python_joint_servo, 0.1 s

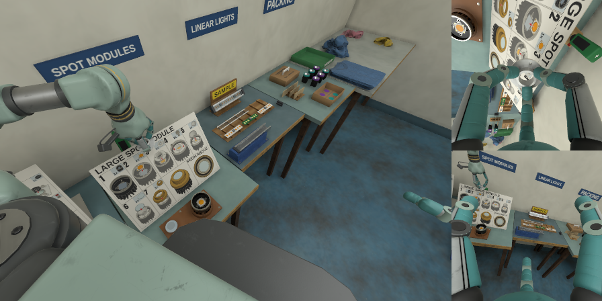R joints 16 29 31 132 -105 102 -131, 384 -218 486, 43 90 -8, 87 -44 -22, 142, tips 0 -82 147, 71 41 147, -71 41 147. L joints 84 88 -85 134 108 -106 17, 349 442 319, 21 15 -97, -47 88 4, 26, tips 0 20 146, 19 -10 146, -19 -10 146. Torso joints 486. Base. Head 25 50. Camera 91 34 757, 58 27 -77, 42 -91 0
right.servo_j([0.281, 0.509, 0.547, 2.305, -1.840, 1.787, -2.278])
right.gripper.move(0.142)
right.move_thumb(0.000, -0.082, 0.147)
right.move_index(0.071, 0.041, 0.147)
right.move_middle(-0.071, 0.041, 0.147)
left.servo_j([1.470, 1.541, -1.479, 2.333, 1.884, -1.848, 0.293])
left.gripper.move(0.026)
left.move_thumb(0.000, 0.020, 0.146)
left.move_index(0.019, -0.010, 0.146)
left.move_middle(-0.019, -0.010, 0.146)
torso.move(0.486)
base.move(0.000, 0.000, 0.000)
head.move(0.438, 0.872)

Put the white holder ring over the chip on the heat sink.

right.servo_j([0.282, 0.509, 0.545, 2.303, -1.841, 1.787, -2.279])
left.servo_j([1.454, 1.523, -1.493, 2.343, 1.864, -1.835, 0.318])
left.gripper.move(0.011)
left.move_thumb(0.000, 0.015, 0.144)
left.move_index(0.012, -0.007, 0.143)
left.move_middle(-0.012, -0.005, 0.143)
